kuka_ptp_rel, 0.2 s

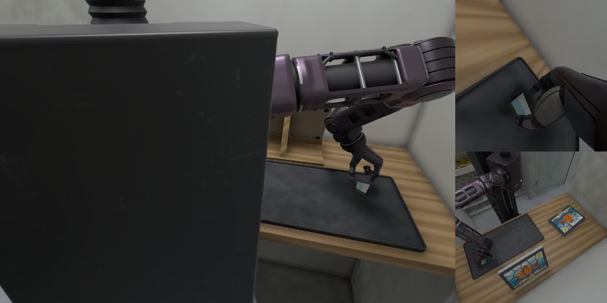R joints 58 108 -99 109 52 -74 128, 165 -582 862, -9 2 -100, -37 -93 2, 27, tips 12 12 105, 12 66 105, 6 37 63, -8 33 55, -18 33 50. Torso joints 666. Base. Camera -325 -34 1307, 83 -23 -50, -27 -96 0

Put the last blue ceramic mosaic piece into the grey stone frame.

PTP_REL {A1 -7.52, A2 -1.98, A3 5.55, A4 -2.50, A5 5.99, A6 -1.29, A7 11.09}
GRIP(27.0)
